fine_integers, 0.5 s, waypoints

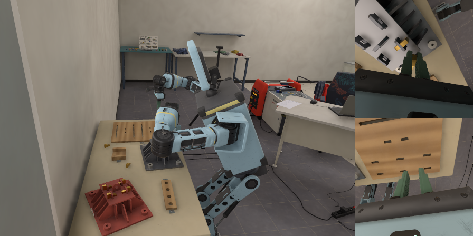R 440 -351 1011, 1 1 -100, 26 -97 -1, 22. L 337 91 975, 0 0 -100, -78 63 0, 9. Base. Camera 320 1347 1677, -1 -92 -40, -100 -1 5
43955,-35138,101137,-31026,-4123,-118,2197,33665,9064,97529,13570,-28308,-64,889,0,0,0

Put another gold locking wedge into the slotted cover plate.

43987,-35134,101126,-31017,-4122,-123,2197,32595,285,97463,5060,-31040,-42,0,9,-7,0
